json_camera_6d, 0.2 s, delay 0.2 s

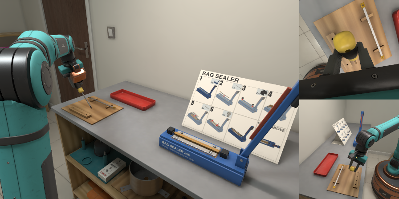R -394 -86 1000, 1 74 67, 75 -45 48, 33. Base. Camera 518, 2 -91 -42
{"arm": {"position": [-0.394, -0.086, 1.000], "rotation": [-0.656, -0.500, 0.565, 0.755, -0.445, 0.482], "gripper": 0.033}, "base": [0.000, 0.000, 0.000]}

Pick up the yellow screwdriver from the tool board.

{"arm": {"position": [-0.369, -0.092, 0.935], "rotation": [-0.414, -0.880, 0.234, 0.859, -0.293, 0.420], "gripper": 0.023}, "base": [0.000, 0.000, 0.000]}
